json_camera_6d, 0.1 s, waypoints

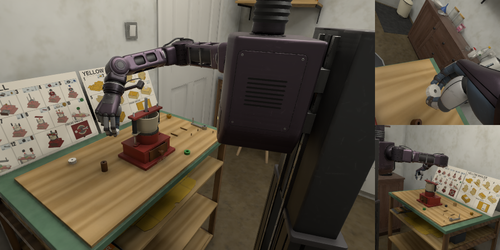R -231 19 705, -6 90 43, -8 42 -90, 19, tips 13 21 104, 20 54 105, 5 53 105, -8 34 48, -18 34 44. Base. Camera 523, 5 -90 -43
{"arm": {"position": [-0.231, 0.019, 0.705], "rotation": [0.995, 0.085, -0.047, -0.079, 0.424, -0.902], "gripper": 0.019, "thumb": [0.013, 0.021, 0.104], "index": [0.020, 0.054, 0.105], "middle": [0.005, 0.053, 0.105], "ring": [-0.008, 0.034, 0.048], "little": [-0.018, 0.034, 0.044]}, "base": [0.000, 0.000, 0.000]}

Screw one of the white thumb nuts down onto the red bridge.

{"arm": {"position": [-0.207, -0.049, 0.743], "rotation": [0.996, 0.078, -0.048, -0.076, 0.425, -0.902], "gripper": 0.005, "thumb": [0.014, 0.034, 0.102], "index": [0.019, 0.046, 0.103], "middle": [0.005, 0.049, 0.103], "ring": [-0.009, 0.035, 0.047], "little": [-0.018, 0.035, 0.043]}, "base": [0.000, 0.000, 0.000]}
